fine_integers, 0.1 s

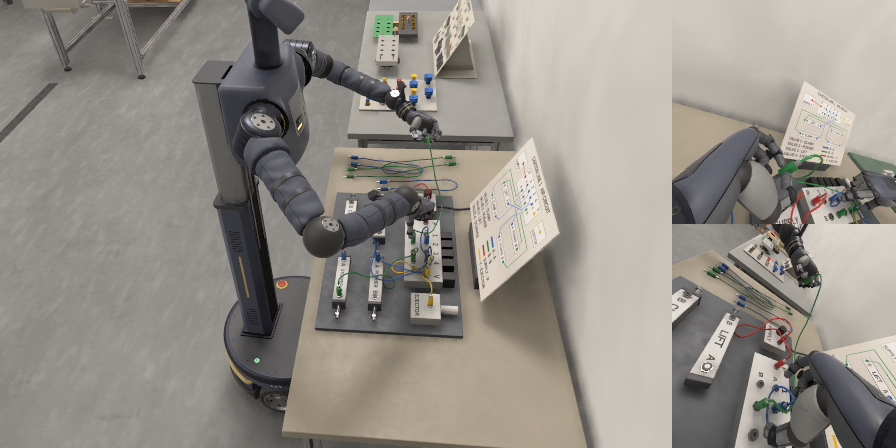R 473 -95 117, 7 5 -100, 27 96 7, 46, tips 15 5 123, 15 89 124, 7 43 74, -10 40 67, -21 39 60. L 482 221 203, 8 -94 -34, -100 -9 1, 2, tips 20 -34 107, 19 -57 108, 6 -45 63, -10 -43 56, -22 -42 51. Base. Camera 508 -1379 1250, -16 73 -66, 98 17 -4
47291,-9465,11704,4157,30452,978,4607,1484,523,12332,1498,8936,12419,659,4326,7427,-993,4001,6671,-2095,3878,5964,48230,22086,20325,15413,-13965,10734,189,1951,-3412,10656,1922,-5718,10763,648,-4484,6256,-970,-4340,5569,-2174,-4151,5069,0,0,0

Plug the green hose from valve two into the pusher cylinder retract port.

47281,-9435,14051,4150,30468,976,4725,1481,491,12313,1490,8876,12404,661,4324,7432,-996,4006,6685,-2063,3871,5974,48221,22088,20316,15414,-13964,10735,0,2060,-4192,10322,1992,-4955,10345,648,-4474,6306,-979,-4362,5551,-2122,-4103,5133,4,0,5
